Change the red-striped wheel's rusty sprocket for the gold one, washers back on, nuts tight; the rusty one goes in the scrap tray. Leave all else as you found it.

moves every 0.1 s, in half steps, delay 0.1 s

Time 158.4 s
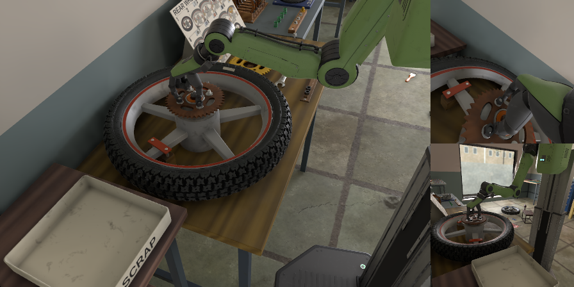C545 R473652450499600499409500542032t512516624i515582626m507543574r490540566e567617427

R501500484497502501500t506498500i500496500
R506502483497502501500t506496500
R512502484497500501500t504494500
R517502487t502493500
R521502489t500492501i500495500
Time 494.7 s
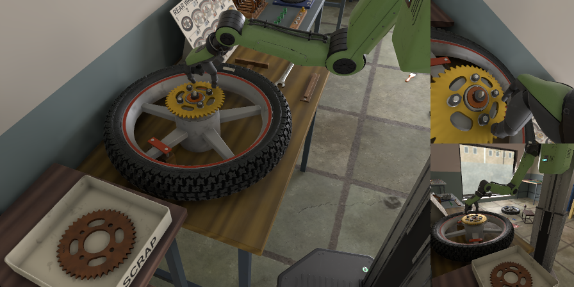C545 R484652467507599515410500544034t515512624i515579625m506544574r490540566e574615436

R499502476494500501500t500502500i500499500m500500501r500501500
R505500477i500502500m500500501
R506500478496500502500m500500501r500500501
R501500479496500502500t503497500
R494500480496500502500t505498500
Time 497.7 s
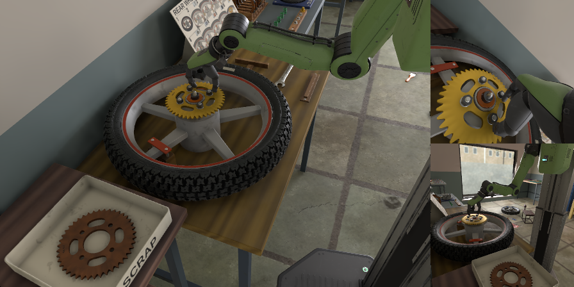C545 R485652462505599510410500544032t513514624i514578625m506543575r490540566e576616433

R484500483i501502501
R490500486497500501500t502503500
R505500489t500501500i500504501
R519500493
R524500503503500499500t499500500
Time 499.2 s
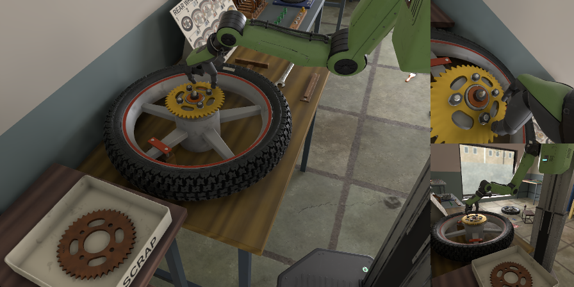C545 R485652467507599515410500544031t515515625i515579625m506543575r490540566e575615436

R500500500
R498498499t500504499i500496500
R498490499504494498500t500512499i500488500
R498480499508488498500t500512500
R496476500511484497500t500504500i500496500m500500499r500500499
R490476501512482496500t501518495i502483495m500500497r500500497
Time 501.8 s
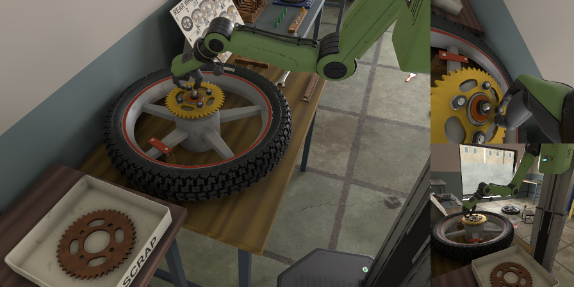C545 R474653464503594535400500508012t515528624i515565625m506543574r490540566e567615431

R500500500t500506500i500496500
Ri500496500
Rt500505500i500496500
Rt500501500i500499500
Rt501511496i502489496m500500499r500500499
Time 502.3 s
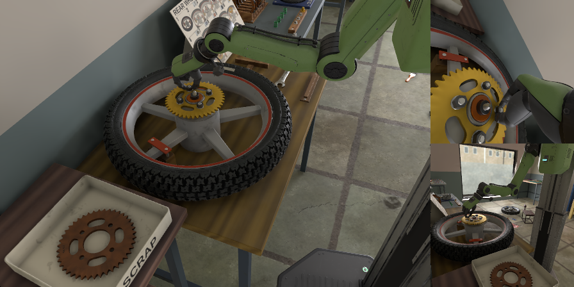C545 R474653464503594535400500508004t515533624i515561625m506543574r490540566e567615431

Rt502521492i503480492m500500497r500500497
Rt503527488i505474488
Rm500500497r500500497
Rt503526489m500500497r500500497
R498498499500502500500m500500497
R500498500494508501500i505474489m500500497r500500497
R499498502490514501500
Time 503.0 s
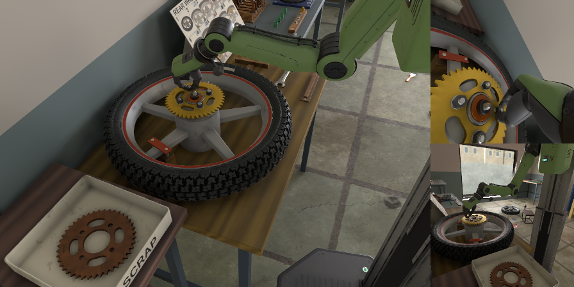C545 R474653465503594535400500509002t515535624i516560625m507544569r490540561e567615431

R499498502487518502500m500500497r500501497
R499498502487520502500
R499498502486520503500m500500497r500501498
R499498502489520503500
R501498503489518503500
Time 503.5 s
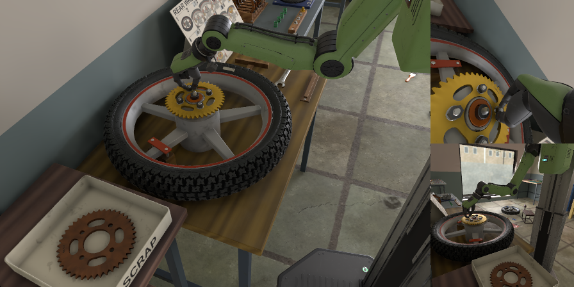C545 R474653465506597523403500524002t514534624i516560625m507544565r490541557e566614432

R501498503489518503500m500501498r500501499
R501498503488520504500
R501500503490520505500
R501500503490518505500
R501498503490518505500
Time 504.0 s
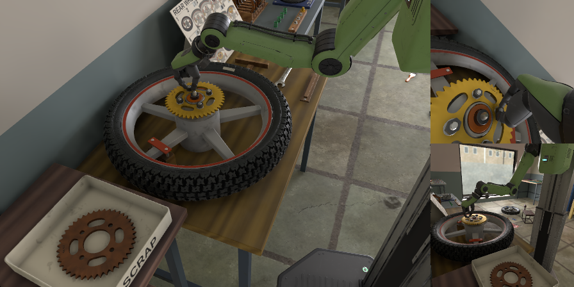C545 R474653465505599512409500541003t514534624i516560625m507545563r490542556e565613434

R501498503490518505500
R501500503490520505500
R501500503489520507500t507527489i505475489r500501500
R502498501489518507500
R502500501490518508500
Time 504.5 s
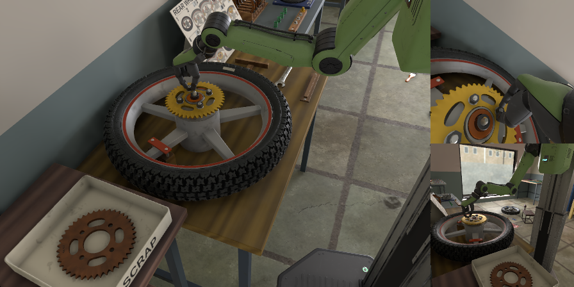C545 R474653465501600501417500556003t513534624i516560625m507545562r490543556e565613434

R501500503490518508500
R502500501490520508500
R502500501490520508500
R503500502489520510500
R503500502489520510500
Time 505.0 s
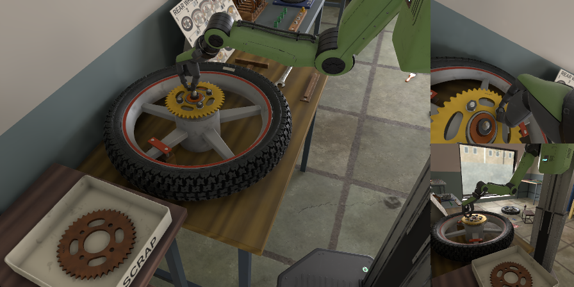C545 R474653465493599493428500569003t512534624i516560625m507545562r490543556e567614435

R503500502491518511500t510527488i505476489
R503500502490518513500
R503500502489520514500
R503500502489518514500
R502500501494512510500
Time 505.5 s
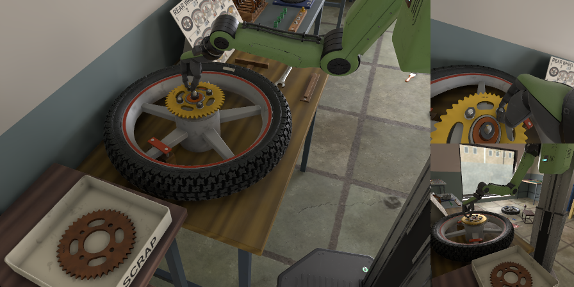C545 R474653465478596485443500582003t512534624i516560625m507545562r490543556e572615436

hold
hold
hold
hold
R499500502502498497500t506514496i502487496
R499500502503496495500t499500500i500499500
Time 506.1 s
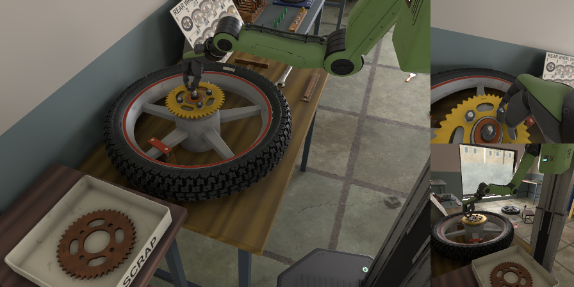C545 R474653465475595484445500584003t512535624i516560625m507545562r490543556e573615436

R497498501503496495500t500499500i500502500
R498498499503496495500t500501500i500500499
R500490500506492494500t501500500i500501500
R500480500510488492500t501498500i500502500
R500474500512482491500t503494499i500505500m500499504r500498504
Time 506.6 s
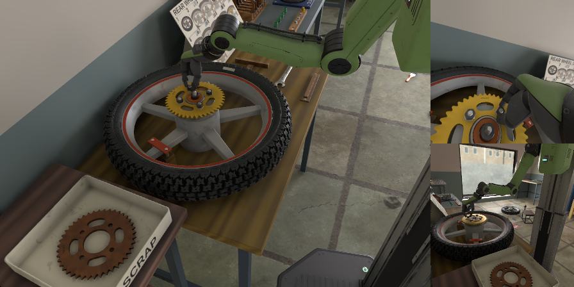C545 R474652465480597486441500581006t511532624i515562625m507545562r490543556e571614436

R502474497515478488500t503495500i500504500r500499505
R507474497518474485500m500499508r500499505
R513476498518472485500r500499505
R520480498518472485500r500499504
R525482497518472485500t501500500m499500502r500499504
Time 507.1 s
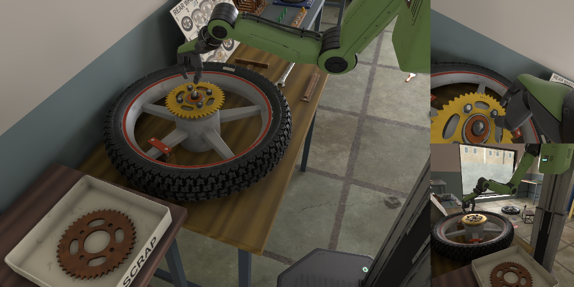C545 R476645465493600497425497566013t514527624i516566625m507543570r490542562e569614436

R527486498520472487500m499500502
R528490496520472487500m500500502
R529496495520472487500m500500502
R528500493520470487500
R526506492519470488500
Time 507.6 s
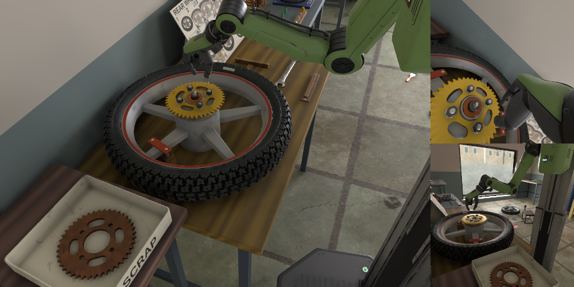C545 R484642465504599515410497544013t515527624i516566625m506543573r490541566e574615437

R522510490517472492500
R518514485516472493500
R511516483515474495500
R504518482510476495500
R497518482508482498500
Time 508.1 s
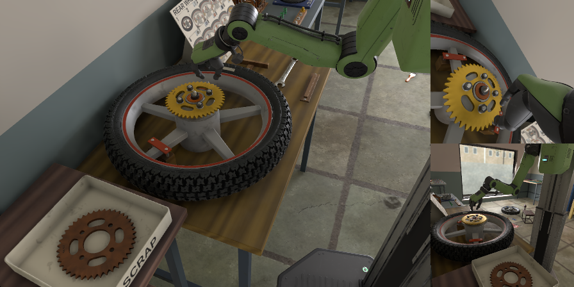C545 R489645463505594533401500516013t515527624i516566625m506543574r490541566e581617434

R497512486503490499500
hold
R498500499500500500500
hold
hold
R500508493496504500500t501507499i501494499r500500499
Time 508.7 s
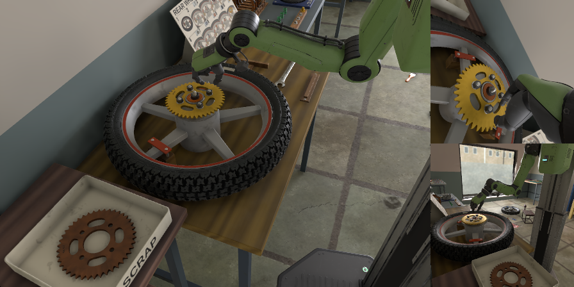C545 R489647461504593536400500510013t515527624i516566625m506543574r490541566e581618432

R501516487490508501500t501500500i499500500r500499500
R501520487t501509498i501491498m500500499r500500499
R500522488494502501500t500498501i499502501m500500501r500500501
R499518494
R501514498t499495501i499505501
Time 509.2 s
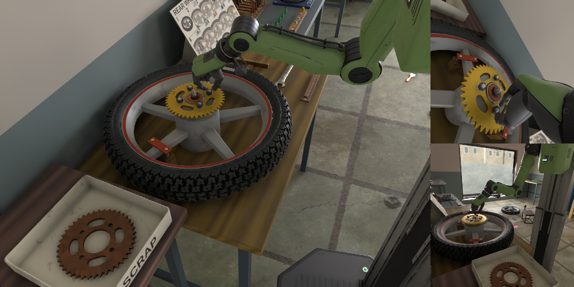C545 R489651458504595531401500513004t516533623i516561624m506543573r490540565e582618430

hold
R500502500
Rt500505500i500496500
Ri500495500
Rt500505500
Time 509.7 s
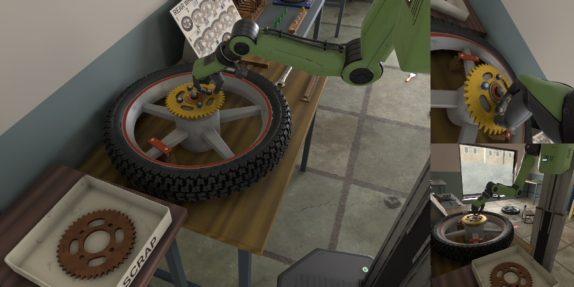C545 R489653458504595530401500514011t515529624i515565625m506543575r490540566e582618430

Rt500504500i500500499
Rt500504499i501494499
Rt501514495i502485495m500500497r500500497
Rt502515495i503483495
Rt501511497i502487496m500500497r500500497
Rm500500497r500500497
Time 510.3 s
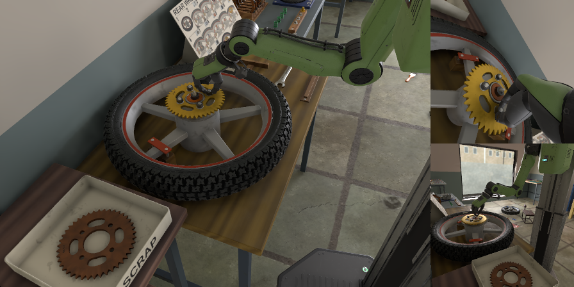C545 R489653458504595530401500514003t515534624i516560625m506543572r490540564e582618430

R500500500494508501500t501511496m500500497r500500497
R499500502490516501500i502488496m500500497r500500497
R499500502487518502500
R501500503489518503500m500500497r500501497
R501500503489518503500
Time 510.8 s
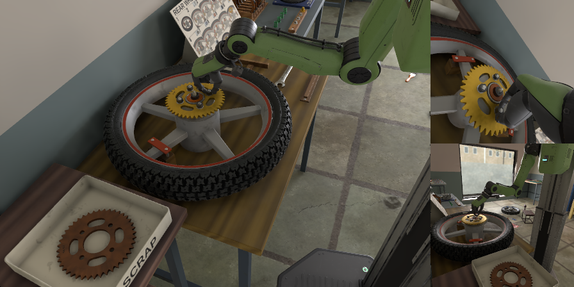C545 R489653458506597523403500524004t514533624i516560625m506543568r490540560e581618430

R501500503489520503500
R501500503488520504500i502489496m500500497r500501498
R501500503488520504500t504512496
R502500501488518504500
R502500501490518505500m500501498r500501499
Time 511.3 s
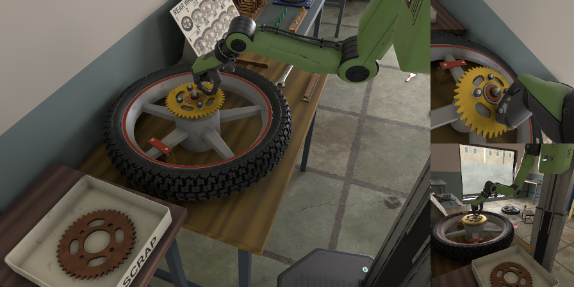C545 R489653458505599512409500541004t514533624i516560625m507544564r490542556e580618432

R502500501490518505500t505514496i501488496
R502500504490520505500t505517495i502485495m500501499
R502500504490520505500t506519493i503483493
R503500502490520505500t506522492i503480492
R503500502489518507500t506524490i503478490
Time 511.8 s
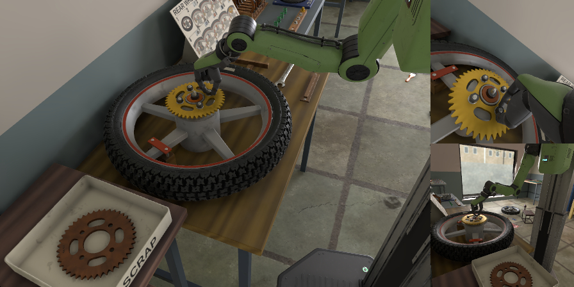C545 R489653458501600501417500556004t514534624i517560625m507545562r490543556e581617432

R501500503490518508500t506522492i503480492
R501500503490518508500t506524490i504478491
R501500503490520508500t505522492i502480492
R500500500489520510500t505524491i500477490
R500500500489518510500t505522492i500479491
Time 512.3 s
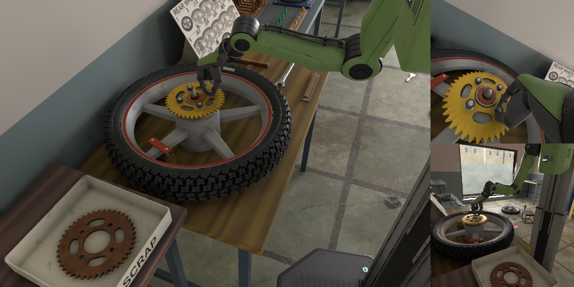C545 R489653459493599492428500569004t515534624i517559625m507545562r490543556e583617433

R503500502490518513500t507524490i504478491
R503500502490520513500t508527488i505476489
R503500502489520514500
R502500501489520514500t507526489
R503500502488520516500
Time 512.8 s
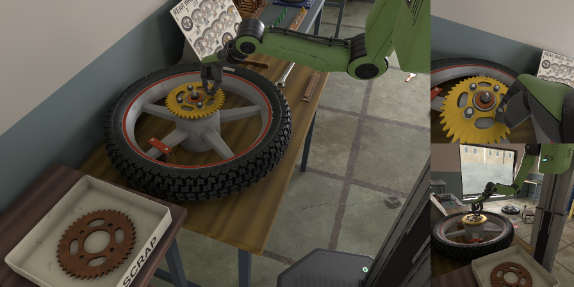C545 R489653458479597485441500581003t515534624i516559625m507545562r490543556e586617434

R503500502488518519500
hold
R502500501497504505500
hold
hold
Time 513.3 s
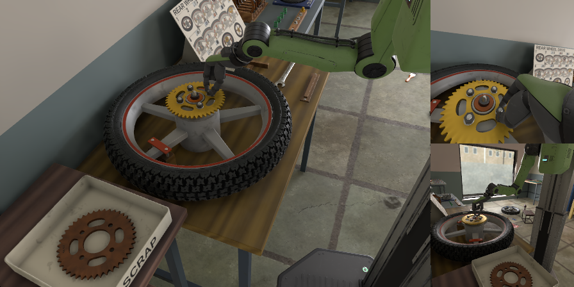C545 R489653458468593481449500586003t514534624i516559625m507545562r490543556e591617434

hold
hold
R501500503
R500502504
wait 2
R498500503502498497500t505514496i502487496
R498500503503496495500t500499500i500499500
R498500503504496493500t500498500i500501500
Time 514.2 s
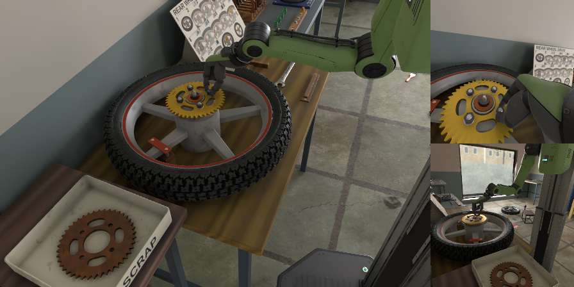C545 R489653459469593482449500586004t514534624i516560625m507545562r490543556e590617434

R499498502504496493500t500501500
R500490500506494494500t500500499i500501500
R498480499507490493500t500499500i500502500
R499472502511486490500t500497499i499504499
R501470503513484487500t500496500i499503500m500500502r500499502
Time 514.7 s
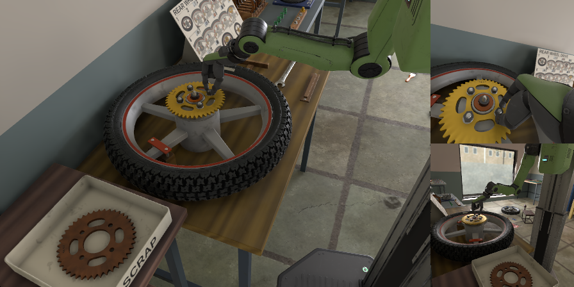C545 R489650459477596485443499582008t514531624i516562625m507545562r490543556e587617435

R504472505514482485500t501497500i500503500m500499505r500499505
R506474506517482484500m500499504r500499506
R509476508517480484500i500501500m500499507r500499505
R507480507517480484500m500500505r500499505
R504488505514480485500r500499504
